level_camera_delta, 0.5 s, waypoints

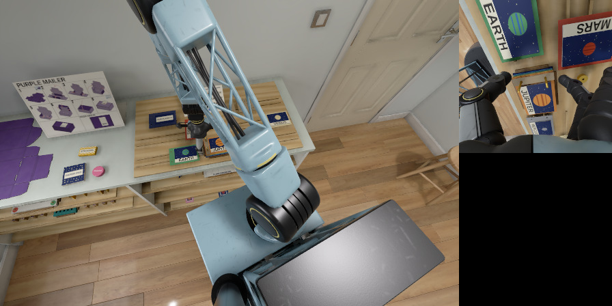R -137 865 549, 1 100 0, 4 0 100, 96, tips 0 -61 176, 30 125 157, 0 58 178, -30 119 162. Camera 940, 0 87 49, 100 0 0

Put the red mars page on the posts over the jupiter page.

R465505552499578496475t500513500i500500501m500486500r500505495
